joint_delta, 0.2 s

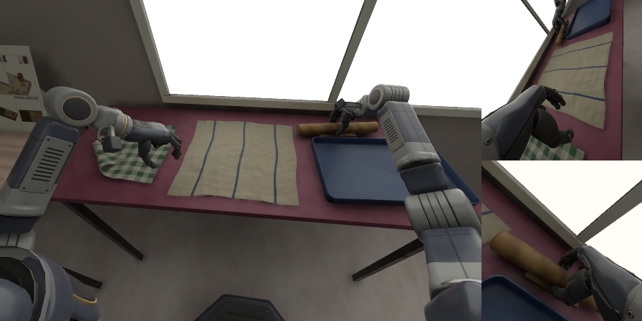R joints 26 71 -46 43 48 -61 -6, 740 -277 812, 7 1 -100, 99 16 7, 37, tips 15 22 124, 24 73 125, 6 74 124, -10 40 63, -21 39 57. L joints 68 65 -59 103 82 -89 -20, 460 269 872, 0 0 -100, -71 71 0, 50, tips 15 -14 124, 24 -79 125, 6 -79 125, -10 -40 67, -21 -39 60. Torso joints 425. Base. Camera 112 10 1285, 66 8 -75, 12 -99 0

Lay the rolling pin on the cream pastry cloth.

R500506502503500492502485t501516496i499489498m500494498r500500499l500501499 L501500500501500500500501t500500500i500500500m500500500r500500500l500500500 B500500500
